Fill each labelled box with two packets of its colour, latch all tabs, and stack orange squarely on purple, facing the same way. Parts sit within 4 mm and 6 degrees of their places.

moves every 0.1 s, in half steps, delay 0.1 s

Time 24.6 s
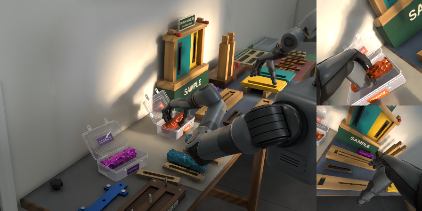C524 R616658686499600500441499581096t517487622i529606623m506607625r482607621e703596618 L521697655479597515582526450038t516482624i526427625m506427624r485428621e538669546

Rt500511502i499489501m500489500r501489500 Lt501500500i500501500m500501500r500501500
Ri499489501m500488500r501488500 Lt500501500i500499500m500499500r500499500
Rt500511500i499488500m500488500r501489500 Lt500502500i500498500m500498500r500498500
Rt500511500i499488500m500488500r501488500 Lt500502500i500497500m500497500r500497500
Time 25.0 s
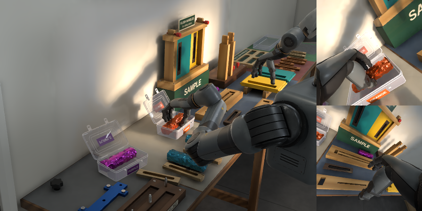C524 R616658686499600500441499581082t517497624i528595625m506596625r483596621e703596618 L521697655479597515582526450040t517483624i526427625m506427624r485428621e538669546

Rt500511500i499489500m500488500r501488500 Lt500503500i500497500m500496500r500496500
Rt500506500i500495500m500495500r500495500 Li500496500m500496500r500495500
Rt500505500i500497500m500496500r500496500
Rt500501500m500499500 Lr500497500
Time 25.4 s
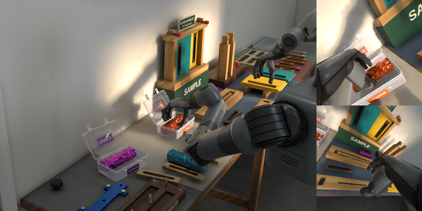C524 R616658686499600501441499581060t517508624i527584625m506584625r484584621e703596618 L521697655479597515582526450046t517486624i526424625m506423624r485424621e538669546

Rt500505500i500496500m500498500 Li500499500
Rt499500500i500499500m500499500
Rt500504500i500498500m500498500
Rt500499500i500501500m500499500 Lt500499500
Rt500500499
Rt500499500m500501500 L500494497502500503500
Ri500501500 L504484495505498511500
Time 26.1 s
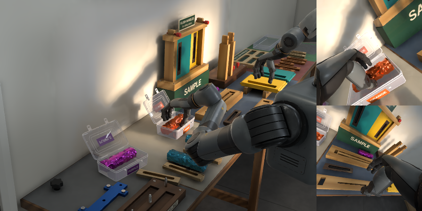C524 R616658686499600501441499581054t517511623i527582625m506582625r484583621e703596618 L521697655478597515582526450047t517486624i526422625m506421624r485421621e538669546

L501482494509496516500
L491490501509498516500
L484498509509500516500
L483500510508500514500
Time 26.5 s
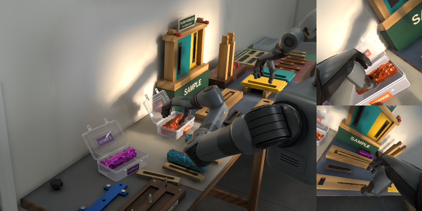C524 R616658686499600501441499581055t517511624i527582625m506583625r484583621e703596618 L520694655468593520580538453047t517486624i526422625m506421624r485421621e537670545

L486500508505500511500e493492500
L491500504
L503482498498500494500
L522450486490500480500
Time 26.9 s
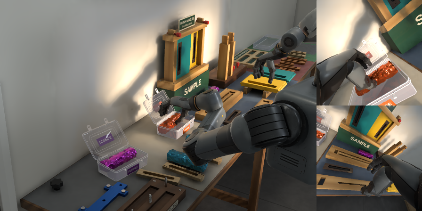C524 R616658686499600501441499581055t517511624i527582625m506583625r484583621e703596618 L518694657462590523577544454047t517486624i526421625m506421624r485421621e536669545

L515430462485500476500e472480496
L485434432485502476500e446482467
L451450409489502481500e439498440
L433468398491504487500e445512421
